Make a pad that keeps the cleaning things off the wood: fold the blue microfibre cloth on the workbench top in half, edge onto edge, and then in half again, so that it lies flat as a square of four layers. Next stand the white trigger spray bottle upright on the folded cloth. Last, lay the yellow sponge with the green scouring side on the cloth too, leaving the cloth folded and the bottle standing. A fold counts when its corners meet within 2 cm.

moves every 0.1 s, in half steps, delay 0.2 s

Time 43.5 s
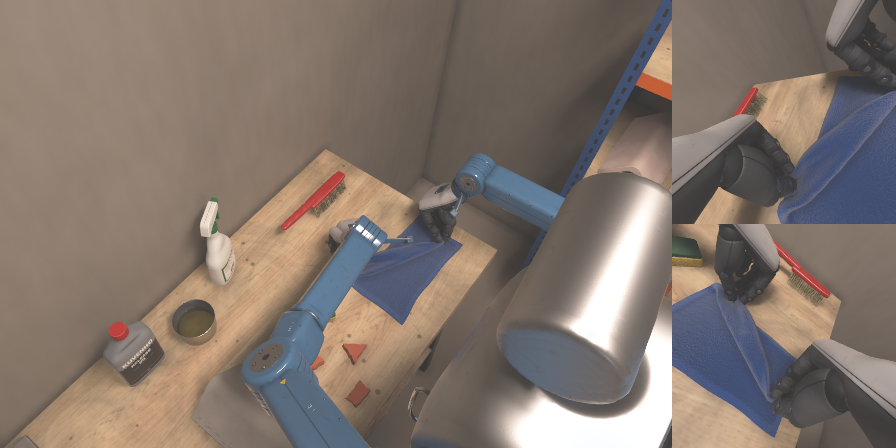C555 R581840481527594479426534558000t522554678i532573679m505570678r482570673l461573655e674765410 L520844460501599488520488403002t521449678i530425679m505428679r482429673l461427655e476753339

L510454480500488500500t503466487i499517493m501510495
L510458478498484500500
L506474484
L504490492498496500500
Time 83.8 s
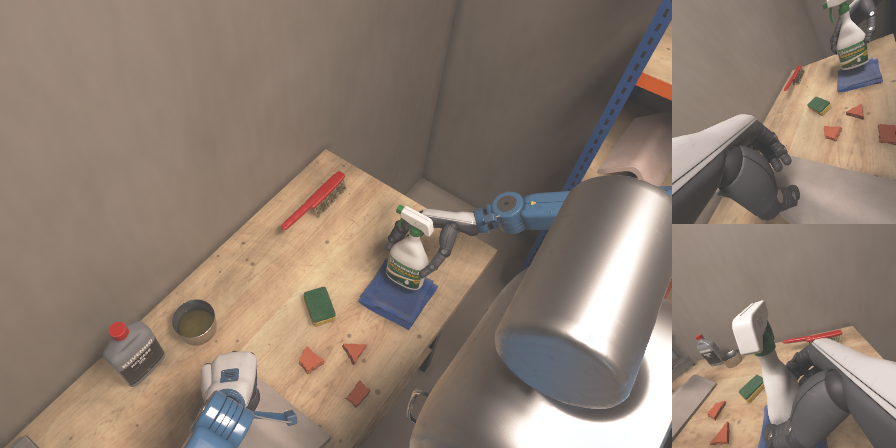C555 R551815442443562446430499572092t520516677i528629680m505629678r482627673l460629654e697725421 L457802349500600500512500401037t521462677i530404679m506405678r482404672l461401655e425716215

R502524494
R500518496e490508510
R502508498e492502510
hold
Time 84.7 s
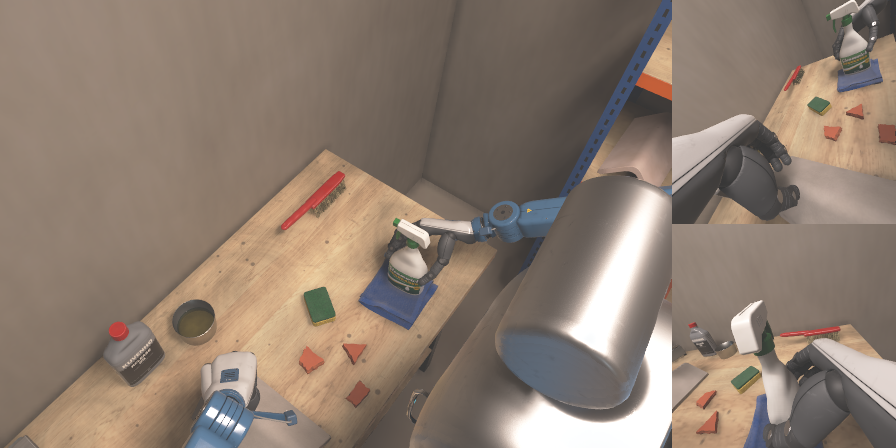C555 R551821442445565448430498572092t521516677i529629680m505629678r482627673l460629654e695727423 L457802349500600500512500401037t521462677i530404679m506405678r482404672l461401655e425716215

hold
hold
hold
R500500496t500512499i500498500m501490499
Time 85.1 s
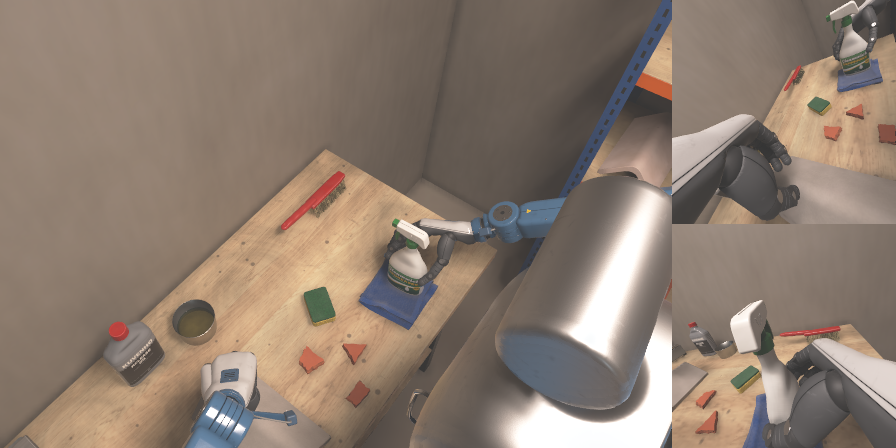C555 R551822442445565448430498572092t522516677i529630680m505629678r482627673l460629654e695727422 L457802349500600500512500401037t521462677i530404679m506405678r482404672l461401655e425716215

Rt499500500i499500500m500499500
R500500498t500499500i500501500m500501500r500501500l500501500
hold
Rt500500501i500501500m500501500r500502500l500502499
Rt500499500i500501500r500502500l500503499
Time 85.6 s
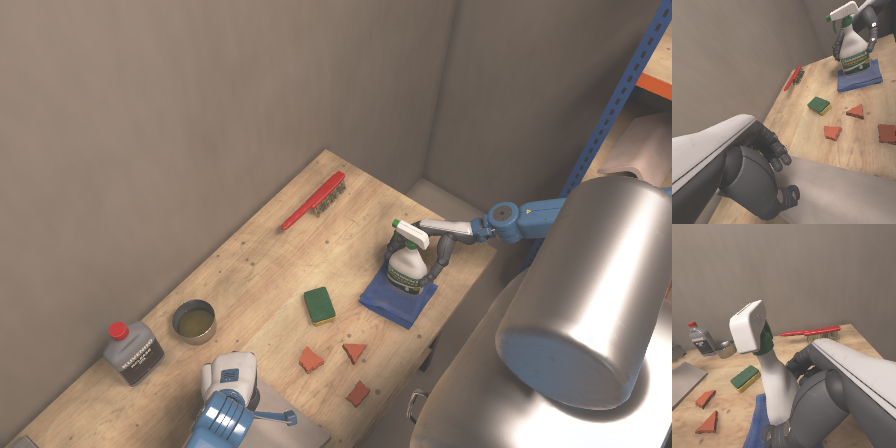C555 R551822442445565448430498572096t522514677i529631680m505630678r482628673l461628655e695727423 L457802349500600500512500401037t521462677i530404679m506405678r482404672l461401655e425716215

Rt500495500i500504500m500505500r500505500l499507498
Rt500487499i500510499m500508500r500508500l499510496
Rt500483500i501512498m500509500r500510500l500510496
Rt500486500i501510498m500505500
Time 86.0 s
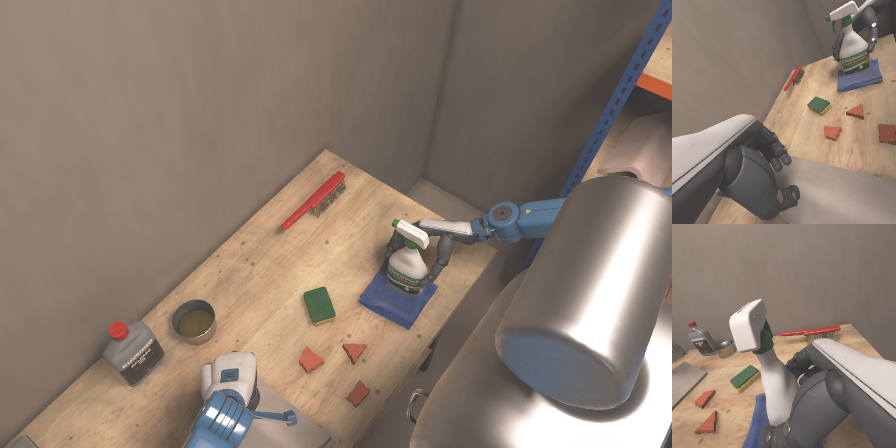C555 R551822442445565448430498572108t522508677i529638680m505636678r482633673l460633653e695727423 L457802349500600500512500401037t521462677i530404679m506405678r482404672l461401655e425716215

Rm500501500
Ri500504499m500499500
hold
hold
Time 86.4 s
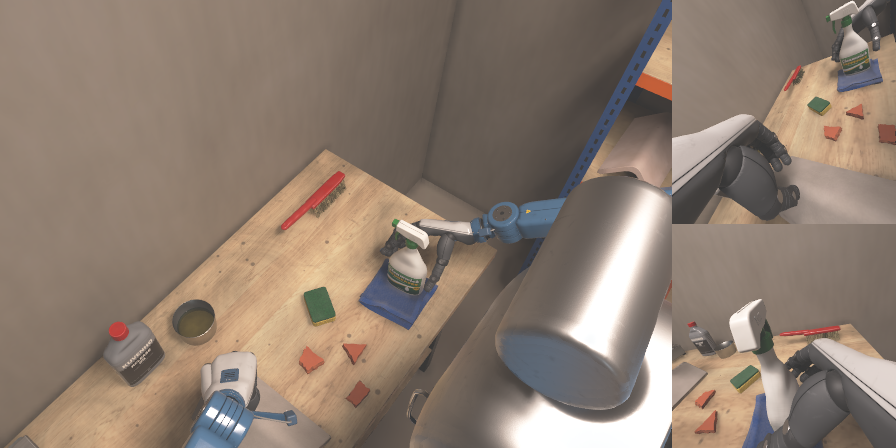C555 R551822442445565448430498572129t522494677i530648677m505640678r482640673l461640650e695727423 L457802349500600500512500401037t521462677i530404679m506405678r482404672l461401655e425716215

Ri500499501
Ri500498501
hold
Ri500498501
Ri500498501
Ri500497501
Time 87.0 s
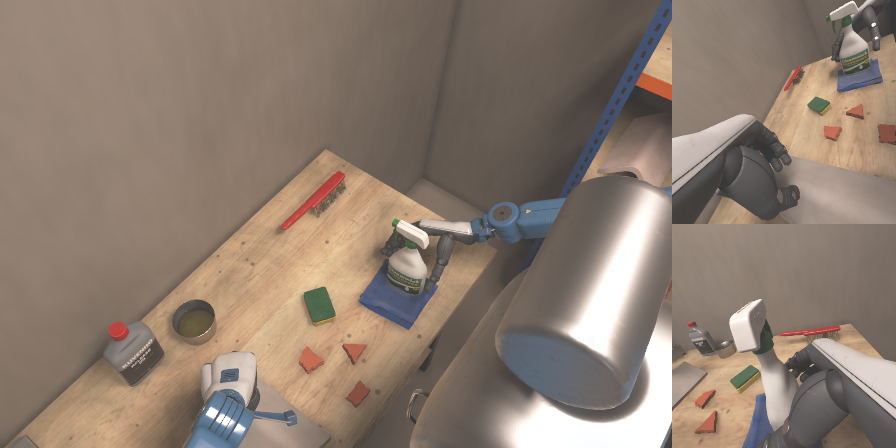C555 R551822442445565448430498572128t522494677i530646678m505640678r482640673l461640650e695727423 L457802349500600500512500401037t521462677i530404679m506405678r482404672l461401655e425716215

Ri500498500
Ri500498500
Ri500498500
Ri500498500
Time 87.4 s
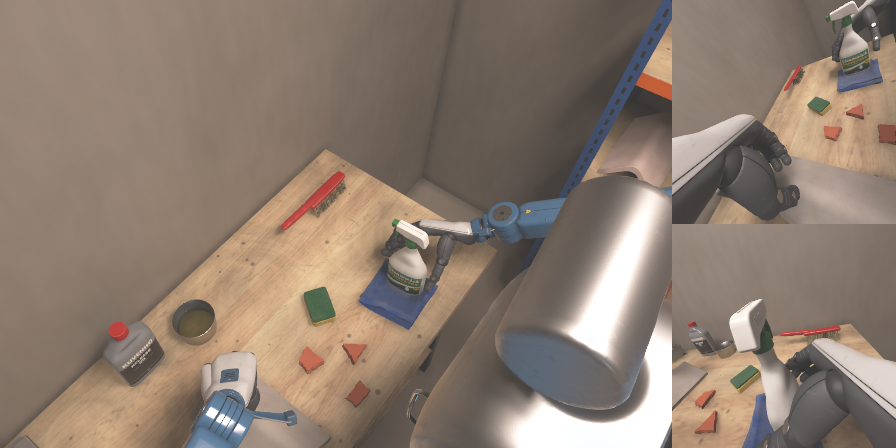C555 R551822442445565448430498572126t522494677i530642678m505640678r482640673l461640650e695727423 L457802349500600500512500401037t521462677i530404679m506405678r482404672l461401655e425716215

Ri500497500
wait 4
R500498498
R498498498
R498498500
hold
hold
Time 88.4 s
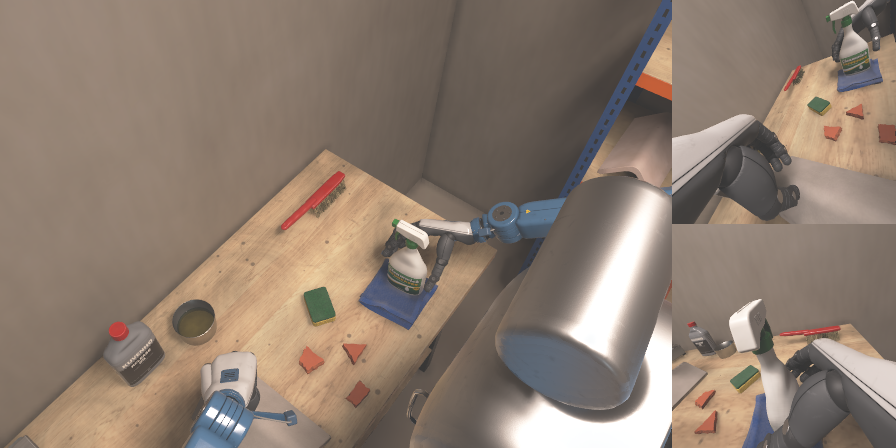C555 R551822442445565448430498572124t522494677i530639679m505640678r482640673l461640650e695727423 L457802349500600500512500401037t521462677i530404679m506405678r482404672l461401655e425716215

R500496498
hold
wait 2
R514490510 L510504516t500503500i500497499m500497500r500497500l500497500
R530482522 L519510538500498500500t500506500i500494499m500493500r500493500l500493500
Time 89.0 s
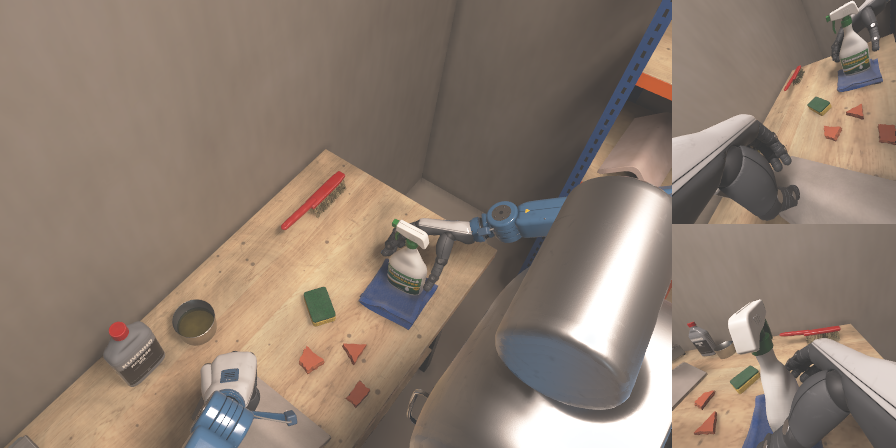C555 R551822442445565448430498572124t522494677i530639679m505640678r482640673l461640650e695727423 L457802349500600500512500401037t521463677i530404678m506405678r482404672l461401655e425716215

R543476535 L533514562500496500500t500509500i500491500m500490500r500490500l500490500e485542580
R547474541 L537516577500494502500t500511500i500490500m500490500r500490500l500490500e487550594
R549472545 L541518585500494502500t500511500i500490500m500490500r500490500l500490500e492556602
R549470545 L543520585500494502500t500511500i500489500m500490500r500490500l500490500e498556602
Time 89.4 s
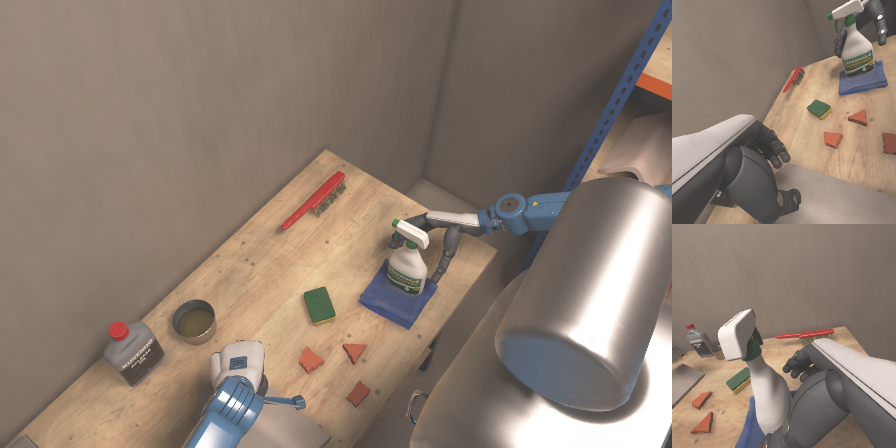C555 R559817450445565448430498572124t522494677i530639679m505640678r482640673l461640650e698724420 L463805362500600500515500401060t521474677i530393678m506393678r482392672l461389655e423723229

R553466545 L543520583502494502500t500511500i500489500m500489500r500489500l501493500e504554602
R555462547 L543520581502494500500t500511500i500489500m500489500r500489500l501493501e511552600
R555458547 L543518581502494500500t500511500i500490500m500490500r500489500l501493500e517550598
R553458545 L541518583502494502500t500511500i500490500m500490500r500490500l500493499e521546598
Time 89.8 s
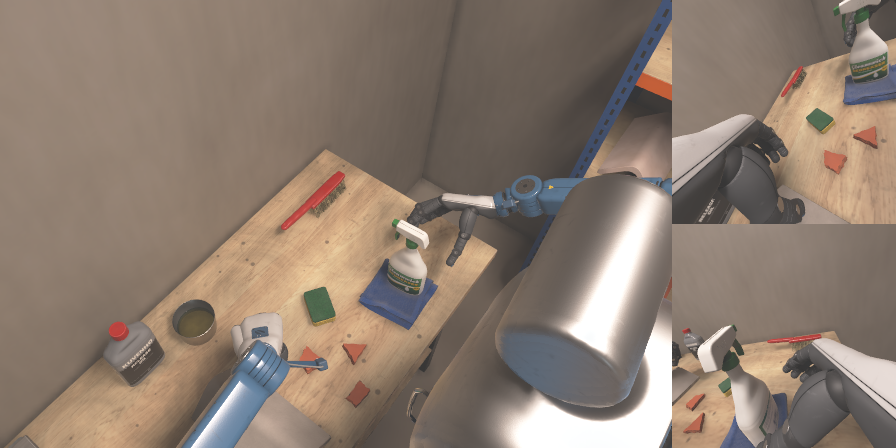C555 R570811460445565448430498572124t522494677i530639679m505640678r482640673l461640650e703719417 L472810380501600499520499402089t521488677i530378678m506378678r482378673l461377656e423734250

R543466537 L541518585502494502500t500510500i500490500m500490500r500490500l499489496e525542598
R532474526 L541520583502494502500t500510500i500491500m500490500r500491500l499489496e529540596
R516486514 L543520583504494502500i500494500r500494500l500492497e533538594
L543520583504494502500e537536593
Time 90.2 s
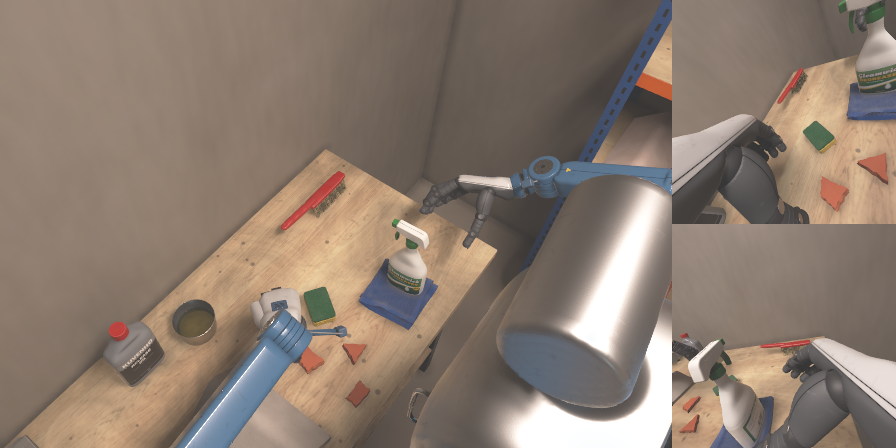C555 R578805468445565448430498572124t522494677i530639679m505640678r482640673l461640650e705715414 L480814397500600499524499403115t521502677i530366678m506365678r482365673l461364652e428743270

R500496496 L541520583502494500500e541534591
L539518583502494500500e545530589
L541518581504494500500e547526587
L539516577504494502500e547522581
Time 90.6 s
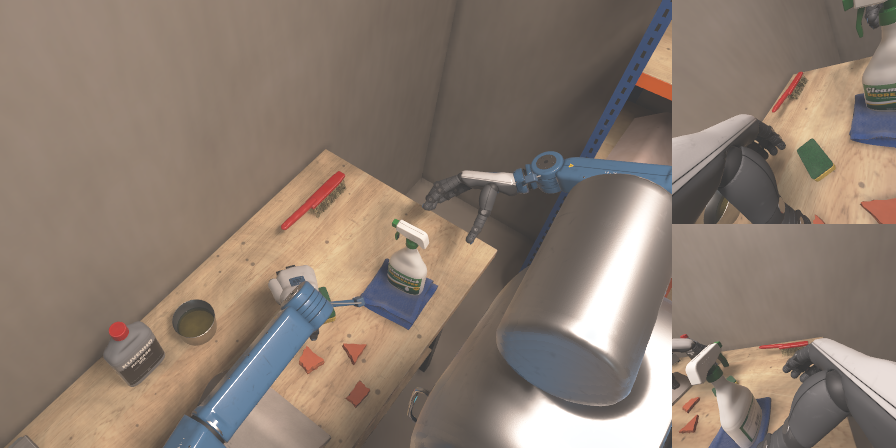C555 R578805468445565448430498572124t522494677i530639679m505640678r482640673l461640649e705715414 L487818413501600499527499404118t521504677i530364678m506364678r482363673l461364651e435749288

L531514560502494502500e541518567
L523510542e531512548
L512506520
hold
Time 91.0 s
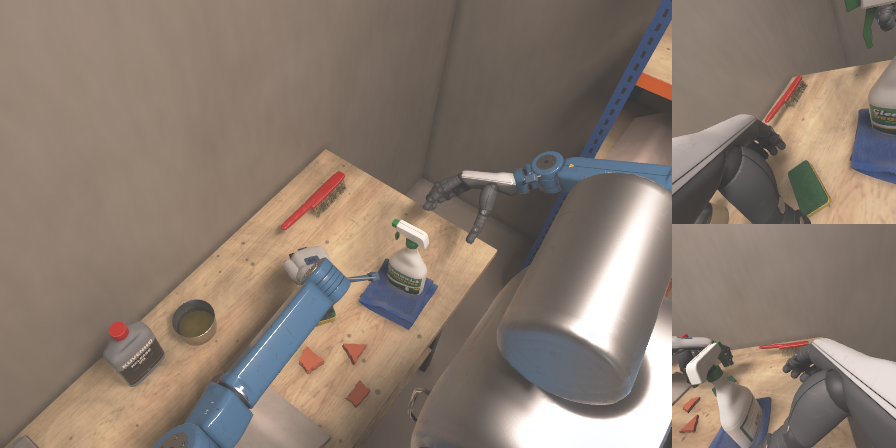C555 R578805468445565448430498572124t522494677i530639679m505640678r482640673l461640649e705715414 L494822427500600499531499405118t521504677i530364678m506364678r482363673l461364651e443752302

L498498496
hold
hold
hold
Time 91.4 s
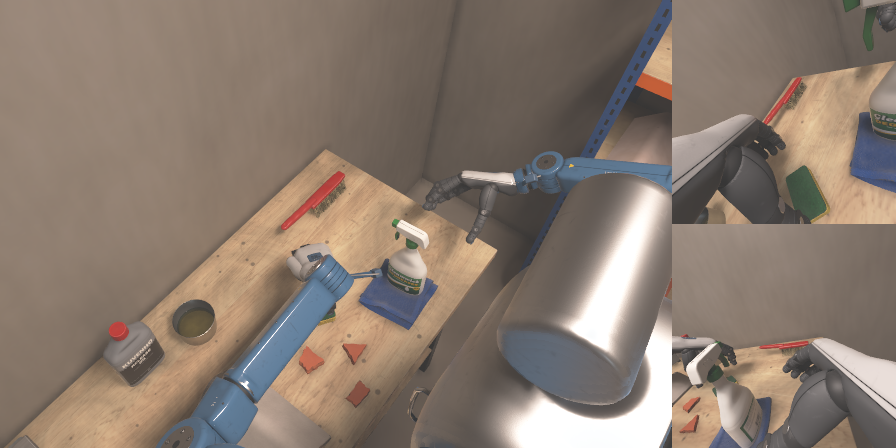C555 R578805468445565448430498572124t522494677i530639679m505640678r482640673l461640650e705715414 L495822428500600500531500405118t521504677i530364678m506364678r482363673l461364651e444753303

R502498498
R502498498
hold
hold
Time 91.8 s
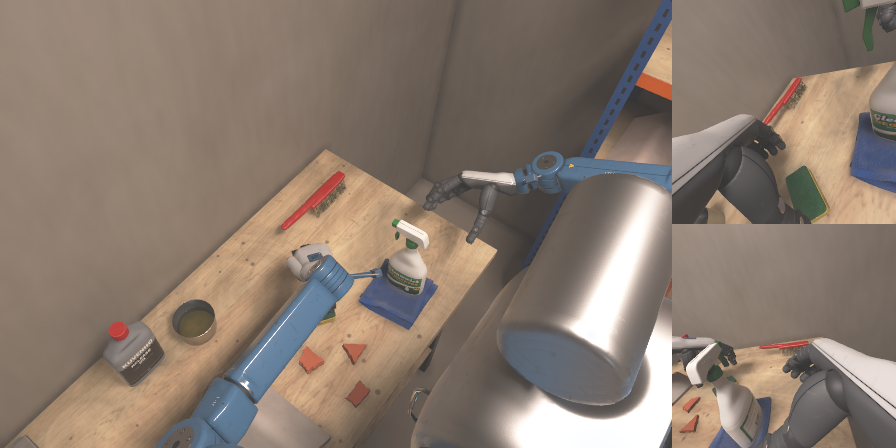C555 R578805468445565448430498572124t522494677i530639679m505640678r482640673l461640649e705715414 L495822428500600500531500405118t521504677i530364678m506364678r482363673l461364651e444753303

hold
L500516494
R500498498 L498534492
L498554488
L496560490502498500500e516522492
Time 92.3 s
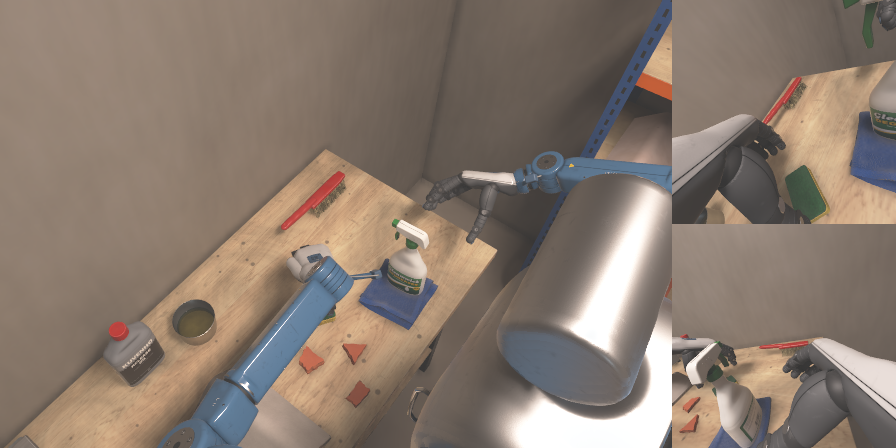C555 R578805468445565448430498572124t522494677i530639679m505640678r482640673l461640650e705715414 L494827427500600499531500405118t521504677i530364678m506364678r482363673l461364651e445754302

L498564490
L500556492
L502546494
L500536496
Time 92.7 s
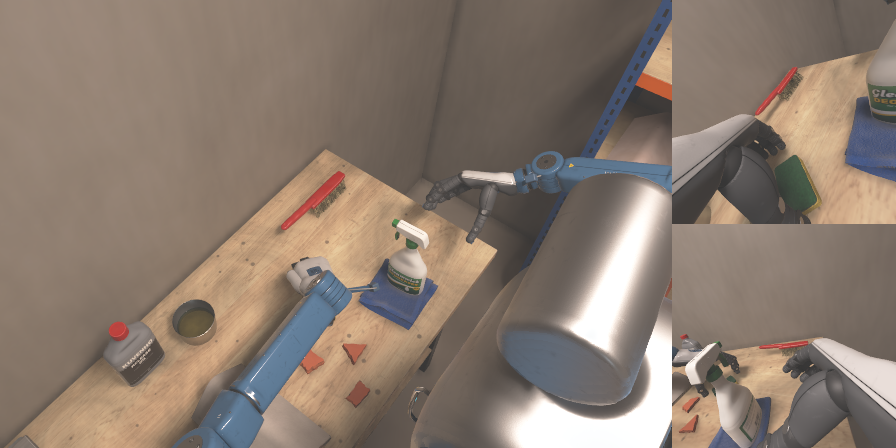C555 R578805468445565448430498572124t522494677i530639679m505640678r482640673l461640650e705715414 L494838426500600500532500405118t521504677i530364678m506364678r482363673l461364651e448759300

L500518498
hold
hold
hold
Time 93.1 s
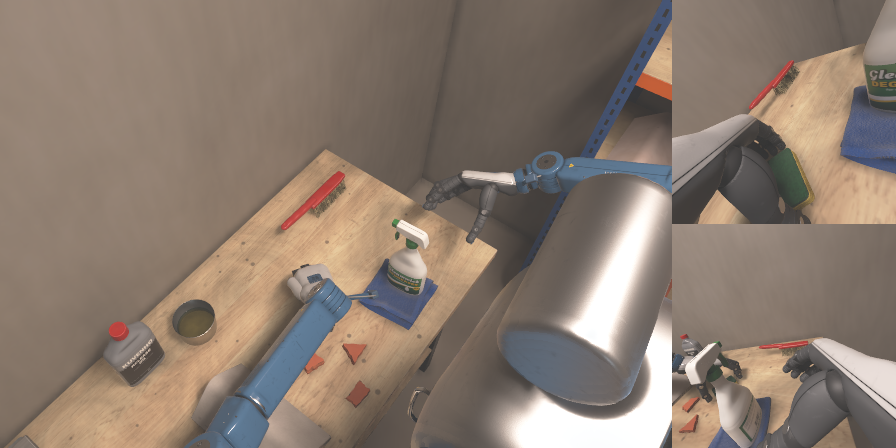C555 R578805468445565448430498572124t522494677i530639679m505640678r482640673l461640649e705715414 L494843426500600500532500405118t521504677i530364678m506364678r482363673l461364651e450761299

hold
hold
L500498496
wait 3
Lt500497500i500503500m500503500r500503500l499504502
Lt500493500i500507500m500507500r500507500l500507503
Lt500491500i500510500m500510500r500510500l500505502
Lt500490500i500505500m500510500r500505500l500505502
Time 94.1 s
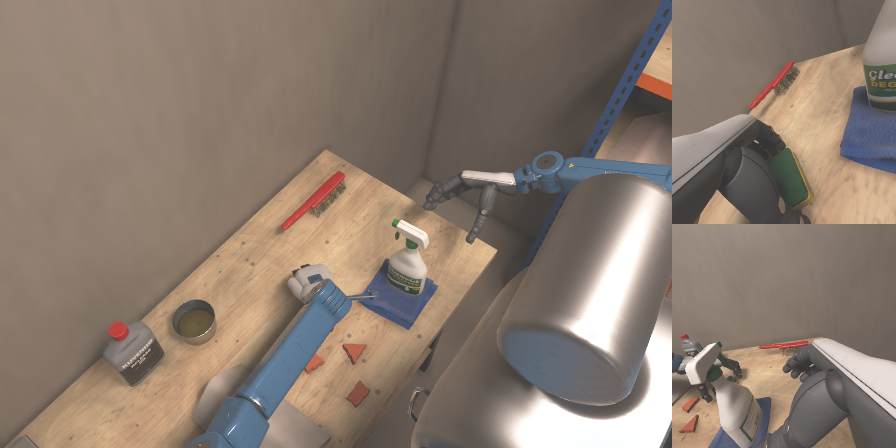C555 R578805468445565448430498572124t522494677i530639679m505640678r482640673l461640649e705715414 L494843426500600500532500405111t521500677i530368678m506367678r482367673l461368653e450761299

Lt500496500i500505500m500505500r500505500
Lt500496500i500504500m500503500r500504500
Li500502500m500501500r500506500l500504500
Lt500490500i500504500m500503500r500506500l500505500
